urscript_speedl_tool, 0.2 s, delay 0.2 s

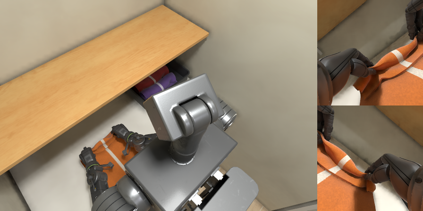R -226 1034 502, -51 80 31, -61 -59 53, 0, tips 14 33 105, 18 45 106, 3 42 106, -10 39 102, -24 40 91. L -336 1032 394, -27 80 53, 49 59 -64, 0, tips 13 -32 105, 18 -46 107, 3 -45 107, -11 -38 102, -23 -40 92. Base. Camera 1078, 2 83 56, 100 -3 0

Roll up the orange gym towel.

speedl(in_tool([-0.007, 0.048, -0.001, -0.25, 0.00, 0.01]), a=5) # right
rq_move(253) # right
set_thumb([0.000, 0.000, 0.000]) # right
set_index([0.000, 0.000, 0.000]) # right
set_middle([0.000, 0.000, 0.000]) # right
set_ring([0.000, 0.000, 0.000]) # right
set_little([0.000, 0.000, 0.000]) # right
speedl(in_tool([-0.003, -0.050, -0.004, 0.22, -0.03, 0.02]), a=5) # left
rq_move(255) # left
set_thumb([0.000, 0.000, 0.000]) # left
set_index([0.000, 0.000, 0.000]) # left
set_middle([0.000, 0.000, 0.000]) # left
set_ring([0.000, 0.000, 0.000]) # left
set_little([0.000, 0.000, 0.000]) # left
set_base([0.000, 0.000, 0.00])
